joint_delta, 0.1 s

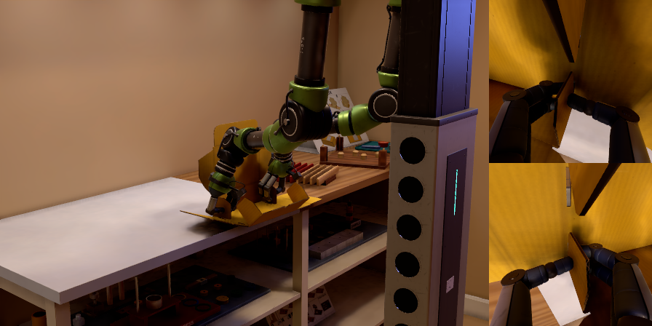R joints -17 -1 79 -28 -75 -62, 484 -121 14, 25 27 -93, -5 96 27, 0, tips 0 -4 123, 12 11 134, -12 10 131. L joints -20 1 78 -29 -75 -61, 489 99 17, 24 -28 -93, 8 96 -27, 0, tips 0 4 122, 12 -10 132, -12 -9 130. Torso joints 779. Base. Camera -718 1455 563, 62 -75 -21, -77 -63 -1

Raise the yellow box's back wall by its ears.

R501505493502498497501t500497500i500501499m500500500 L501507486503502497501t500490496i500516489m500515492 B500500500
